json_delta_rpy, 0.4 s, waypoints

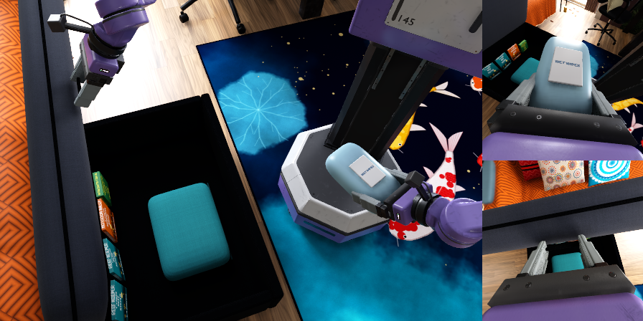R 537 -622 978, 45 -44 -78, -71 -71 0, 60. L 384 24 826, -35 -74 -58, -90 43 0, 88. Camera 846 -102 1592, -44 -20 -88, -44 90 2

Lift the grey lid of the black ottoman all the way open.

{"right": {"position": {"x": 4.4, "y": -2.0, "z": 3.4}, "rotation": {"roll": -0.9, "pitch": -0.8, "yaw": 0.0}, "grip": 0.53}, "left": {"position": {"x": -0.1, "y": 0.4, "z": 0.8}, "rotation": {"roll": -0.2, "pitch": 0.0, "yaw": -0.1}, "grip": 0.83}}
